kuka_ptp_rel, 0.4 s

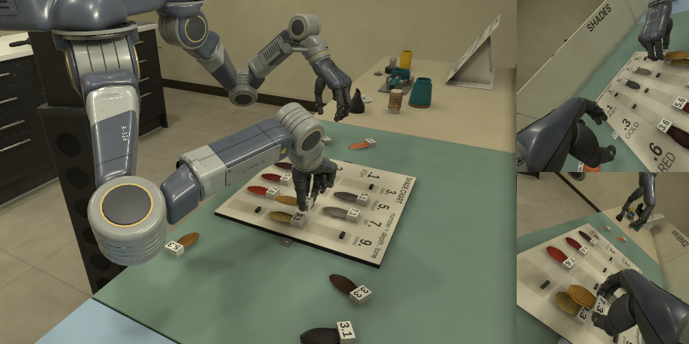R joints 56 62 -89 103 81 -65 -32, 428 -107 68, 0 0 -100, 28 96 0, 27, tips 15 25 124, 24 67 125, 6 66 125, -10 41 57, -21 40 52. L joints 53 47 -52 109 58 -94 -11, 472 201 153, 1 0 -100, -78 63 0, 46, tips 15 -16 124, 24 -77 125, 6 -77 126, -10 -41 66, -22 -39 59. Torso joints 550. Base. Camera 445 -825 524, -14 87 -48, 99 16 -2

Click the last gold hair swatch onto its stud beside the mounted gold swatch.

R: PTP_REL {A1 -9.29, A2 -1.24, A3 -0.27, A4 -1.84, A5 -8.01, A6 3.74, A7 11.57}
R: GRIP(12.2)
R: SET_ring({ring_x -0.3, ring_y 1.3, ring_z -0.6})
L: PTP_REL {A1 -0.02, A2 0.08, A3 0.06, A4 0.07, A5 0.06, A6 -0.08, A7 0.09}
